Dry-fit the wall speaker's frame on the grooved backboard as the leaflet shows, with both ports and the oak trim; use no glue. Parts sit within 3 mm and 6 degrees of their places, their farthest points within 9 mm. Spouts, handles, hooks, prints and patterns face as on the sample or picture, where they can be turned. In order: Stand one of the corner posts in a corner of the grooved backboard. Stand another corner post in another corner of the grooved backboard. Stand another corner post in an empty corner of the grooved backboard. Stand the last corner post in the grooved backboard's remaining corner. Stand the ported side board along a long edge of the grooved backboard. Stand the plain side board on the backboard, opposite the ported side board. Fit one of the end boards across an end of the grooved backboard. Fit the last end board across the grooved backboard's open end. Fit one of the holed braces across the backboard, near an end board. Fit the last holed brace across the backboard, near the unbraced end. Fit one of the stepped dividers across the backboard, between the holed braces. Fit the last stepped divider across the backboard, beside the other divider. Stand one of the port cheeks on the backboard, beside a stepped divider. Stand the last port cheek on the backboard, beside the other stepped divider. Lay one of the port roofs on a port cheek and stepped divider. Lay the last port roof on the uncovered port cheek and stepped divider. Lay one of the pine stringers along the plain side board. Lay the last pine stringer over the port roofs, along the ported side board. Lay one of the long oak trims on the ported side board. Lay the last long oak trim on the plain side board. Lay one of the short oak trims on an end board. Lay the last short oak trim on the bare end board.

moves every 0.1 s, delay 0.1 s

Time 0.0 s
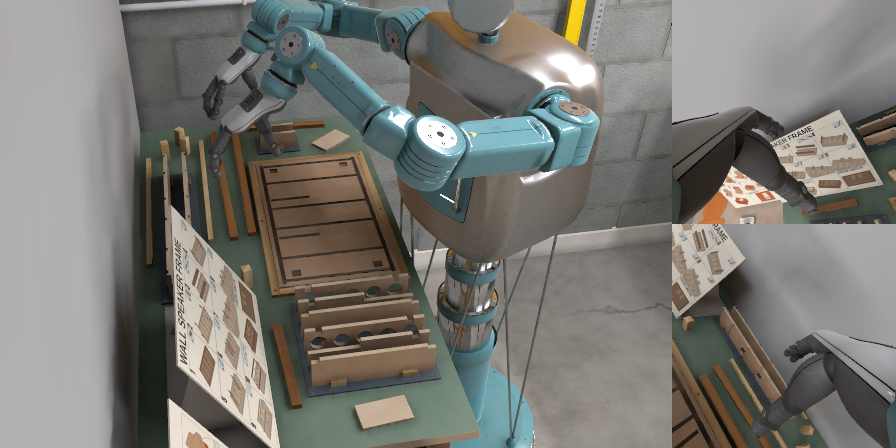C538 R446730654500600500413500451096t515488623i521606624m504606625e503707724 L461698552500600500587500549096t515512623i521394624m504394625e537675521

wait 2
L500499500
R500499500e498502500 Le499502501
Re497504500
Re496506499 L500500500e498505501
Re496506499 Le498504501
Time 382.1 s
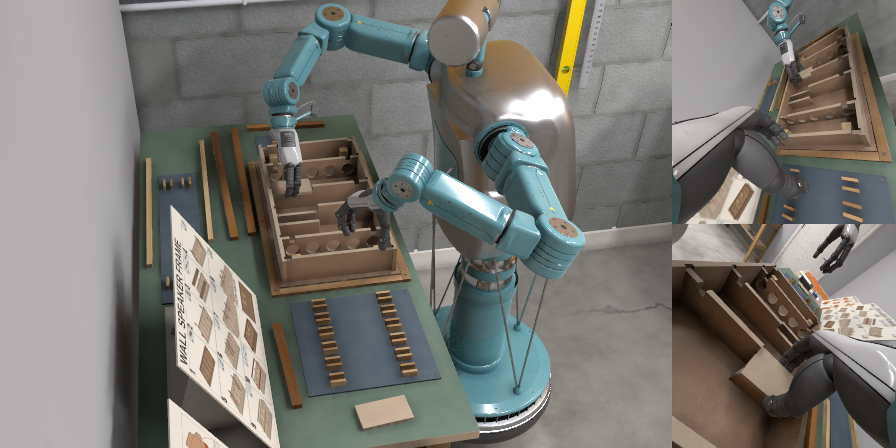C538 R474784656492600498519500402049t515515624i522579625m505579625e500721744 L517756571500600500577500436065t515493625i521413626m504413625e597731532

R499504500501499495500
hold
R500504500t501522496
hold
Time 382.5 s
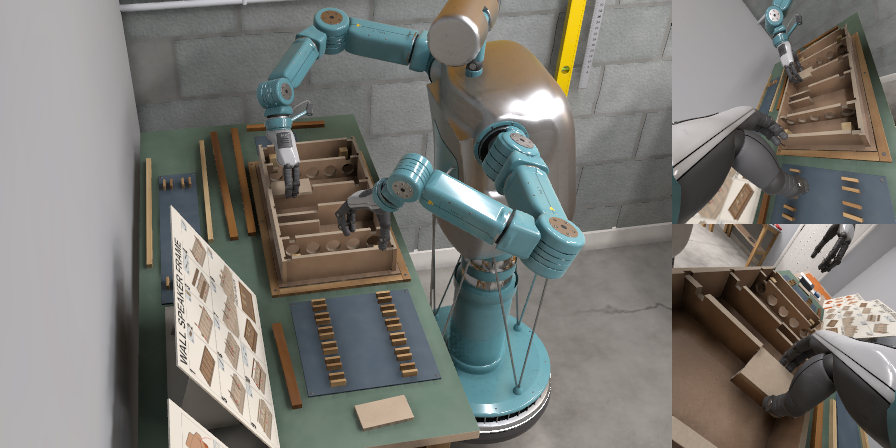C538 R474784656498600500520500402049t515515624i522579625m505579625e499723742 L517756571500600500577500436065t515493625i521413626m504413625e597731532

hold
hold
hold
R500499501
R500496500
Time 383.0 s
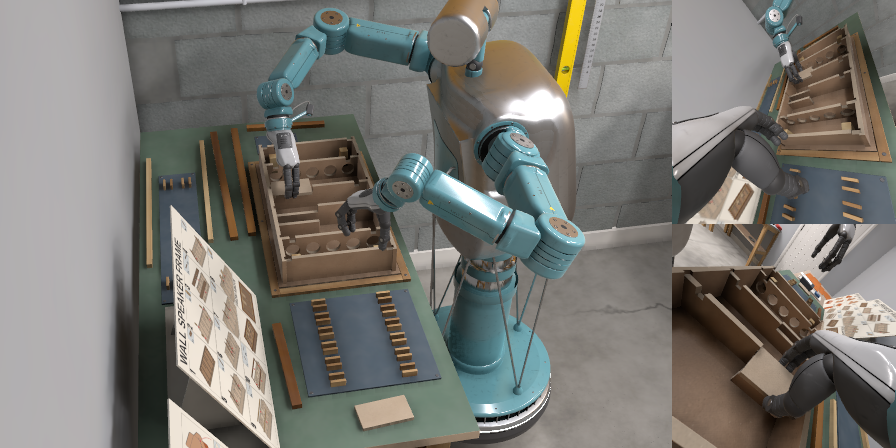C538 R474785656498600500520500402049t515515624i522579625m505579625e499723742 L517756571500600500577500436065t515493625i521413626m504413625e597731532

R500494498498500500500
R500491494
R501490488498500500500
R502490481
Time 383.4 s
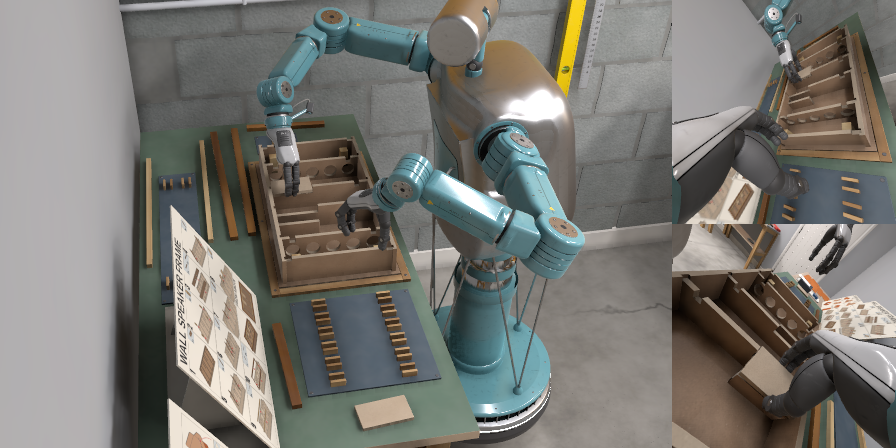C538 R474782655498600498520498402049t516515624i522579625m505579625e499723741 L517756571500600500577500436065t515493625i521413626m504413625e597731532

R503493481
R502495486
R500498493
R500499497
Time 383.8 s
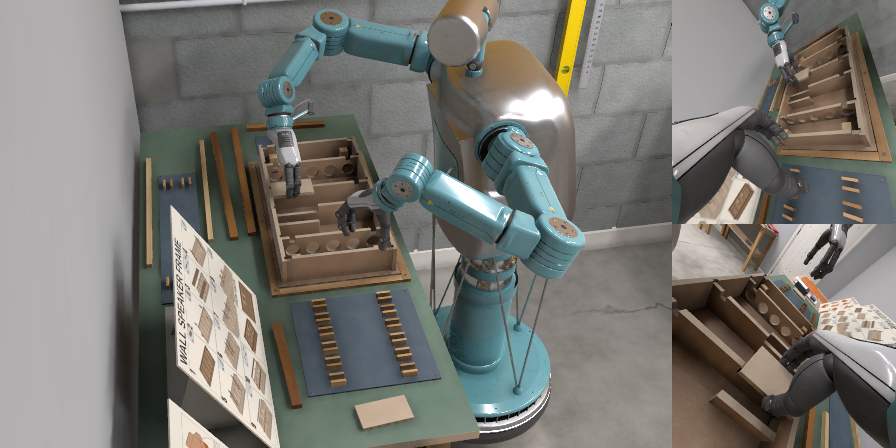C538 R475779648498600497520498402049t516514624i522579625m505579625e498722736 L517756571500600500577500436065t515493625i521413626m504413625e597731532

hold
hold
hold
R499501505499500503500
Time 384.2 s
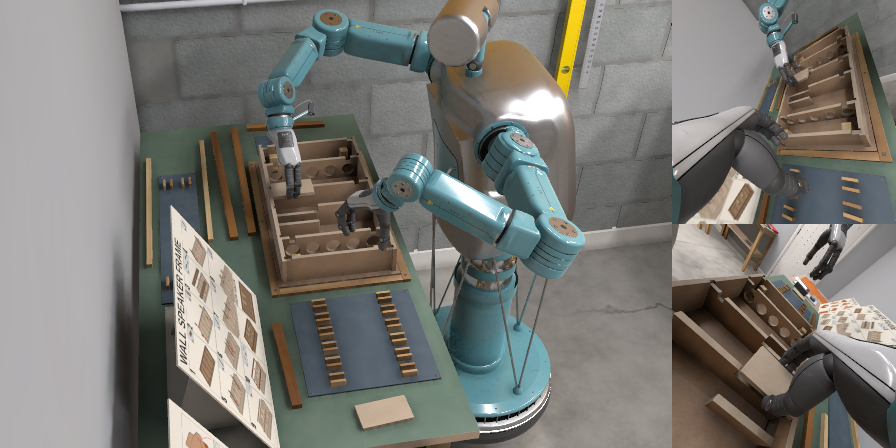C538 R475779648498600497520498402049t516515624i522579625m505579625e498722736 L517756571500600500577500436065t515493625i521413626m504413625e597731532

R498502511499499505500e503495513
R496503517e503497515
R495504520
R496504516
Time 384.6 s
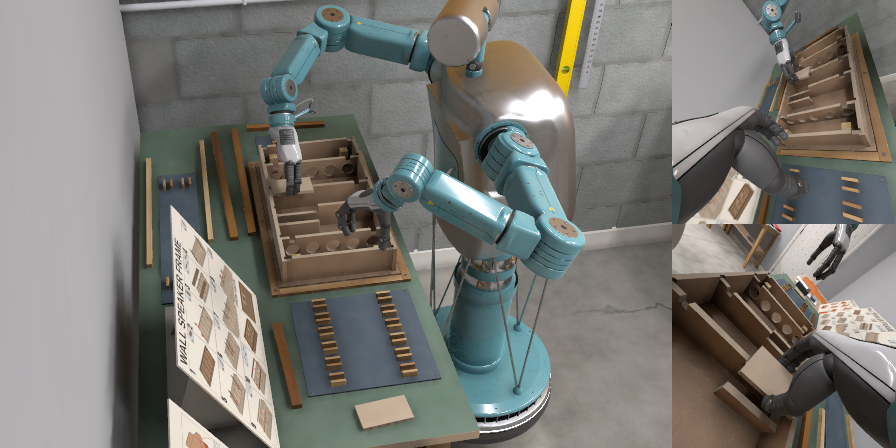C538 R474780653494600496521498402049t515515624i522579625m505579625e499721742 L517756571500600500577500436065t515493625i521413626m504413625e597731532

R497503511
hold
hold
hold
